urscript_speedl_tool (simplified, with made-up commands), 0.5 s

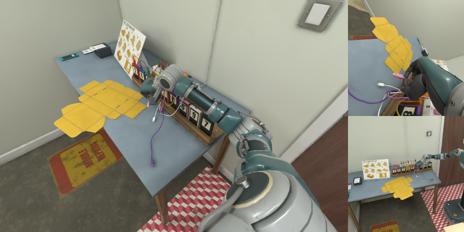R -107 485 570, 1 96 30, -88 -13 45, 0, tips 18 37 106, 20 51 108, 7 45 64, -10 43 57, -22 41 52. Base. Head -41 46. Camera 1443, 0 72 69, 100 0 0

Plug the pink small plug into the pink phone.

speedl(in_tool([-0.095, -0.139, -0.089, -0.09, -1.07, -0.23]), a=5)
rq_move(255)
set_thumb([0.000, 0.004, -0.001])
set_index([0.000, -0.002, -0.001])
set_middle([0.000, 0.000, 0.000])
set_ring([0.000, 0.000, 0.000])
set_little([-0.001, 0.002, -0.002])
set_base([0.000, 0.000, 0.000])
set_head([0.00, 0.00])
